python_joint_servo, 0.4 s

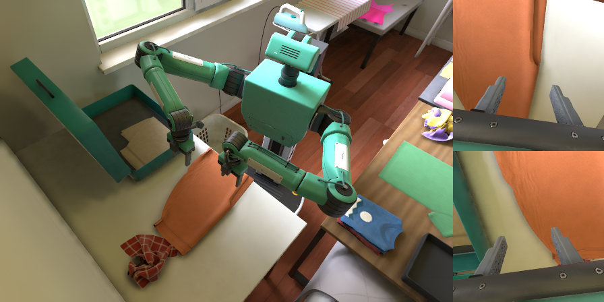R joints 123 48 -114 116 -74 81 -109, 516 -223 956, 7 -1 -100, 14 99 0, 66. L joints 98 20 -85 108 99 -95 80, 478 -3 946, 1 0 -100, 16 99 0, 66. Torso joints 504. Base. Camera 1052 288 1896, -56 -31 -77, -54 84 5
right.servo_j([2.145, 0.844, -1.988, 2.031, -1.292, 1.410, -1.904])
right.gripper.move(0.066)
left.servo_j([1.715, 0.346, -1.481, 1.893, 1.734, -1.653, 1.404])
left.gripper.move(0.066)
torso.move(0.504)
base.move(0.000, 0.000, 0.000)

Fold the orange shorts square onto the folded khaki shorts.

right.servo_j([2.153, 0.862, -1.986, 2.084, -1.235, 1.429, -1.877])
left.servo_j([1.708, 0.388, -1.491, 1.866, 1.721, -1.662, 1.342])
